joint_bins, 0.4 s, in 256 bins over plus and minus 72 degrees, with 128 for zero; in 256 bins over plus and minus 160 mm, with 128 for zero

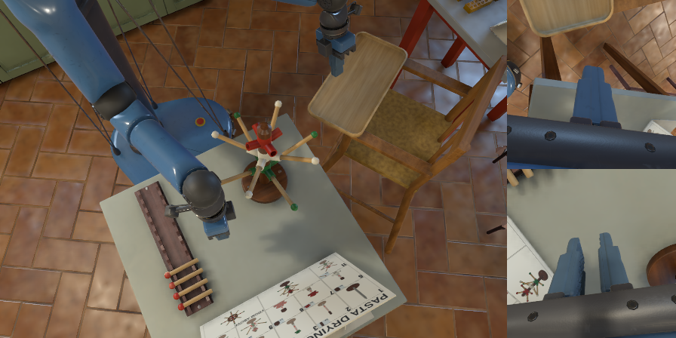R joints 30 8 96 -2 -96 -61, 456 -437 924, 11 -11 -99, -50 85 -15, 20. L joints -14 25 80 6 -89 -111, 626 60 977, 25 -17 -95, 77 -56 30, 0. Torso joints 792. Base. Camera 620 -617 1859, -13 35 -93, 96 29 -3

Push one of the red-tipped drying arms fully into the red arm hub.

127 127 130 127 127 129 54 129 127 129 129 128 127 0 128 128 128 128
